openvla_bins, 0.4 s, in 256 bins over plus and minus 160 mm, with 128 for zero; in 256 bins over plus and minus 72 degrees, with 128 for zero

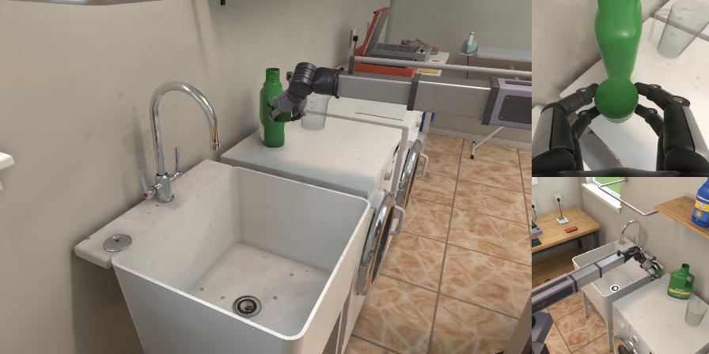R 64 -216 1319, -18 25 95, 97 -11 21, 45, tips 18 -35 146, 18 25 145, -18 27 146, -18 -36 146. Camera 1462, 1 -88 -48

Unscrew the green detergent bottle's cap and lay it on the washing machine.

128 156 143 128 128 128 61 128 128 128 128 128 128 128 128 128 128 128 128
